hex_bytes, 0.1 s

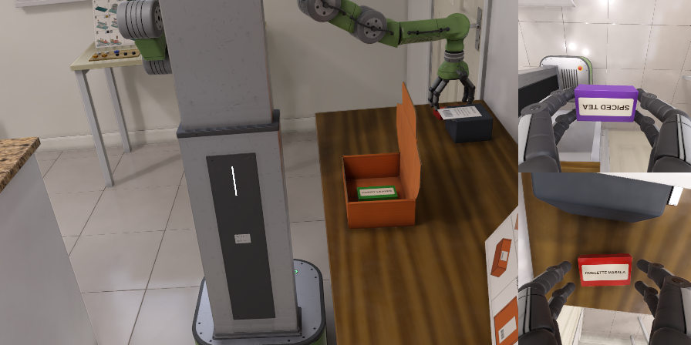R 555 802 1792, -1 100 0, -99 -1 -14, 94, tips 19 -56 147, 18 54 147, -18 55 147, -18 -55 147. L -294 714 1954, 0 100 0, 5 0 100, 80, tips 19 50 147, 18 -46 147, -18 -46 146, -18 49 146. Base. Camera 849, -5 49 87, 99 11 0

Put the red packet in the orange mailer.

80480185F80080080033380080080080080080080080F7FA8008008008008008008008008007BC800800800800800800800800800800800800800800800
